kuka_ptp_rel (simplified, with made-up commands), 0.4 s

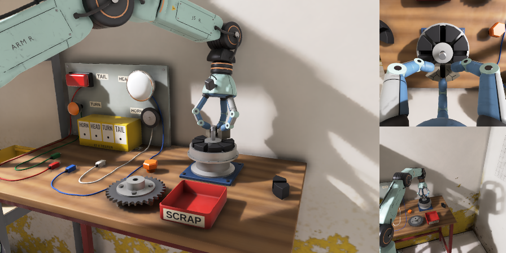R joints 10 47 51 -6 84 -88, 572 -132 111, -22 -9 -97, 16 98 -13, 34, tips 0 -27 134, 23 13 133, -20 11 132. Torso joints 194. Camera -100 -648 365, 71 65 -28, 67 -74 -1

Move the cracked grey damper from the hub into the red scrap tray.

PTP_REL {A1 0.12, A2 -1.98, A3 -2.93, A4 0.03, A5 4.87, A6 -0.60}
GRIP(19.5)
SET_thumb({thumb_x 0.0, thumb_y -1.1, thumb_z 1.0})
SET_index({index_x 1.0, index_y 0.9, index_z 1.0})
SET_middle({middle_x -2.3, middle_y 1.1, middle_z 1.4})
